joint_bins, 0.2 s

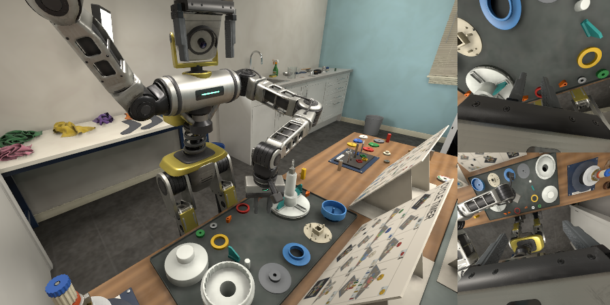R joints 160 31 -115 92 -32 106 -124, 310 -142 560, 0 0 -100, 0 -100 0, 110. L joints 75 8 -96 89 -99 88 41, 373 -17 102, -11 9 -99, -65 -76 0, 30. Torso joints 457. Base. Camera 728 -448 578, -69 58 -44, 66 75 -3

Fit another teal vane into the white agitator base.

128 128 128 128 128 128 128 255 125 116 131 112 129 127 153 69 128 128 128 128
